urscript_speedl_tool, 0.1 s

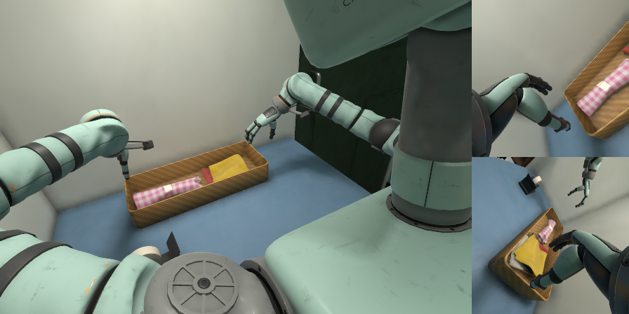R 50 424 735, -20 96 18, -91 -12 -39, 70, tips 13 -2 105, 18 81 105, 3 81 105. L -333 368 543, -15 98 12, 42 17 -89, 68, tips 13 1 105, 18 -80 105, 3 -80 105. Base. Camera 1370, -5 56 83, 100 8 0

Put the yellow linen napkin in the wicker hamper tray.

speedl(in_tool([0.070, -0.076, -0.069, 0.00, 0.04, 0.03]), a=5) # right
rq_move(34) # right
set_thumb([0.000, 0.000, 0.000]) # right
set_index([0.000, 0.000, 0.000]) # right
set_middle([0.000, 0.000, 0.000]) # right
speedl(in_tool([0.000, 0.000, 0.000, 0.00, 0.00, 0.00]), a=5) # left
rq_move(37) # left
set_thumb([0.000, 0.000, 0.000]) # left
set_index([0.000, 0.000, 0.000]) # left
set_middle([0.000, 0.000, 0.000]) # left
set_base([0.000, 0.000, 0.00])
